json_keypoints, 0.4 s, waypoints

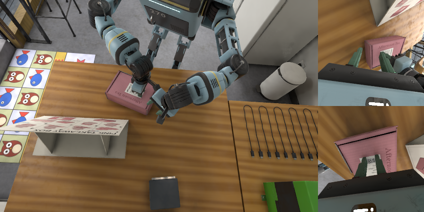R 547 67 86, 1 0 -100, 100 4 1, 24. L 626 172 162, -1 -43 -90, -22 -88 42, 50. Base. Camera 933 274 889, -40 -11 -91, -42 90 8
{"right": {"points": [545.1, 67.8, 206.4, 524.7, 66.4, 86.1, 568.5, 68.2, 86.7]}, "left": {"points": [626.9, 223.2, 270.5, 618.3, 140.7, 176.8, 633.7, 202.6, 147.3]}, "base": [0.0, 0.0, 0.000]}

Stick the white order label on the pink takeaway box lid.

{"right": {"points": [545.1, 68.4, 266.4, 512.3, 65.9, 146.0, 581.0, 68.7, 146.8]}, "left": {"points": [628.8, 224.2, 269.9, 619.5, 141.4, 176.7, 634.8, 203.1, 146.8]}, "base": [0.7, -0.1, 0.000]}
